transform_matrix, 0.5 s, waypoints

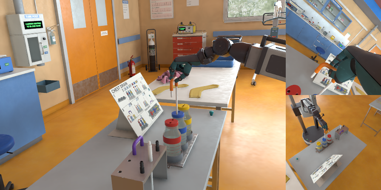R 722 20 1116, 44 8 -89, 89 10 45, 9, tips 15 40 121, 21 64 123, 3 65 125, -9 32 78, -18 32 70. Base. Camera 228 927 1374, 57 -77 -30, -82 -58 -6
matrix: -0.131 0.887 0.443 0.722 0.991 0.105 0.083 0.020 0.028 0.450 -0.892 1.116; gripper: 0.009; thumb: 0.015 0.040 0.121; index: 0.021 0.064 0.123; middle: 0.003 0.065 0.125; ring: -0.009 0.032 0.078; little: -0.018 0.032 0.070
base: 0.000 0.000 0.000

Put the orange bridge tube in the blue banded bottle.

matrix: -0.131 0.887 0.443 0.723 0.991 0.106 0.082 0.020 0.026 0.450 -0.893 1.044; gripper: 0.000; thumb: 0.016 0.047 0.119; index: 0.021 0.060 0.122; middle: 0.003 0.063 0.124; little: -0.017 0.032 0.070
